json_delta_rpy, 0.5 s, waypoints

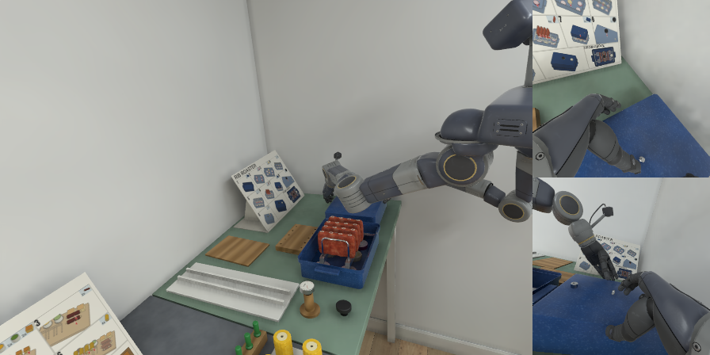R 576 -57 110, 30 59 -75, 84 22 50, 68, tips 15 5 124, 24 88 125, 6 88 125, -10 40 66, -22 39 60. L 696 39 111, -6 -71 -70, -92 -24 31, 96, tips 15 12 123, 21 -106 124, 4 -106 125, -12 -107 121, -28 -104 102. Base. Camera -304 950 694, 83 -45 -33, -51 -85 -13

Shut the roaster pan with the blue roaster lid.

{"right": {"position": {"x": 8.0, "y": 3.7, "z": -26.1}, "rotation": {"roll": -0.1, "pitch": 0.0, "yaw": -0.1}, "thumb": {"thumb_x": 0.1, "thumb_y": 0.2, "thumb_z": 0.0}, "index": {"index_x": 0.0, "index_y": 0.2, "index_z": 0.0}, "middle": {"middle_x": 0.2, "middle_y": 0.5, "middle_z": 0.0}, "ring": {"ring_x": 0.0, "ring_y": 0.0, "ring_z": -0.2}, "little": {"little_x": 0.2, "little_y": 0.0, "little_z": 0.1}}, "left": {"position": {"x": -7.6, "y": -5.0, "z": -26.4}, "rotation": {"roll": -0.1, "pitch": 0.1, "yaw": 0.2}, "thumb": {"thumb_x": 0.1, "thumb_y": -0.6, "thumb_z": 0.3}, "index": {"index_x": 0.2, "index_y": 0.4, "index_z": -0.2}, "middle": {"middle_x": -0.3, "middle_y": 0.3, "middle_z": -0.3}, "ring": {"ring_x": 0.0, "ring_y": -0.2, "ring_z": -0.1}, "little": {"little_x": 0.1, "little_y": 0.1, "little_z": 0.0}}, "base": {"forward": 0.0, "left": 0.1, "turn_left": 0.0}}
